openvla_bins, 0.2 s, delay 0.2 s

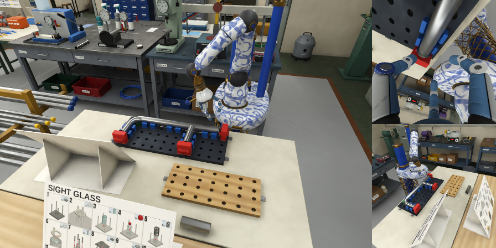R 137 -58 1214, 40 80 45, 28 -58 77, 73, tips 0 -47 147, 37 22 147, -37 22 147. Base. Camera 818, -1 -80 -60

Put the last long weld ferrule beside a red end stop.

127 119 120 131 118 141 231 128 121 128 136 132 128 120 132 128 128 128 128
